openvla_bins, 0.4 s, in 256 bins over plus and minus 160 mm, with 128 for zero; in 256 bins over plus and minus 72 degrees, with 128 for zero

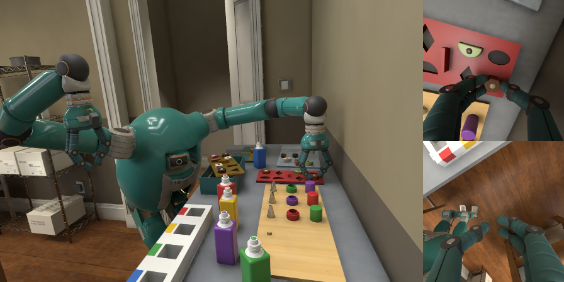R -311 54 662, 9 97 23, -65 23 -72, 12, tips 0 -15 145, 12 14 146, -12 14 147. L 359 114 886, 9 97 23, 99 -6 -10, 21, tips 0 20 145, 12 -18 146, -12 -19 146. Base. Camera 378, -9 -97 -23

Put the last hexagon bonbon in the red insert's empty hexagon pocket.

128 128 128 128 128 128 23 128 128 128 128 128 128 128 128 128 128 128 128 128 128 128 38 128 133 129 128 128 128 128 124 129 128 128 128
